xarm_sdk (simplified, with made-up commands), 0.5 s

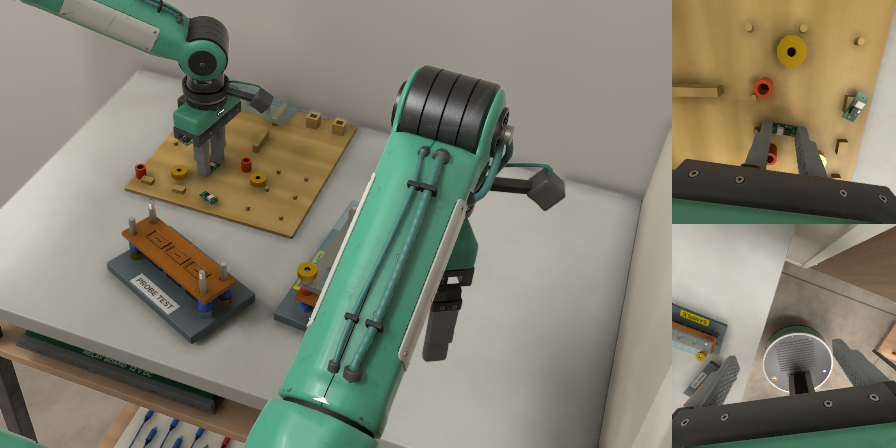R 578 11 301, 0 0 -100, 0 -100 0, 110. L 399 581 21, 0 0 -100, -62 -78 0, 27. Base. Camera 384 -531 917, 14 72 -68, 99 -15 5
right.set_servo_cartesian([578.0, 10.8, 300.8, 179.9, 0.1, 0.0])
right.set_gripper_position(850)
left.set_servo_cartesian([399.0, 581.1, 20.9, 180.0, 0.1, -38.7])
left.set_gripper_position(212)
base.move(0.0, 0.0, 0.0)

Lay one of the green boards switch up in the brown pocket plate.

right.set_servo_cartesian([578.0, 10.7, 300.7, 179.9, 0.1, 0.0])
left.set_servo_cartesian([399.4, 581.0, 21.1, 179.9, 0.1, -38.7])
left.set_gripper_position(182)
